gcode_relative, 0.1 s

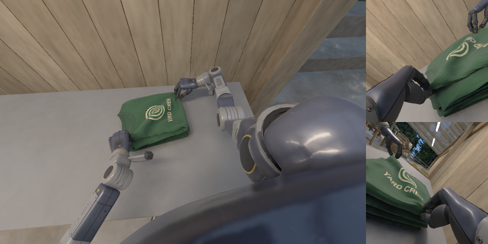R 592 -268 87, 20 47 -86, 32 80 51, 2, tips 16 35 124, 22 52 126, 1 51 126, -13 48 122, -28 49 109. L 448 63 103, 44 -6 -90, -89 13 -44, 1, tips 14 -40 124, 19 -56 125, 5 -55 126, -12 -49 122, -27 -51 109. Base. Head -28 58. Camera 94 -33 688, 46 -25 -85, -47 -88 0

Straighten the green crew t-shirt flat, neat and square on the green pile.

T1 G91 G1 X0.0 Y0.0 Z0.0 A0.0 B0.0 C0.0 S0.0
T2 G91 G1 X-0.8 Y-0.6 Z-3.9 A-0.2 B-1.1 C-0.1 S0.0
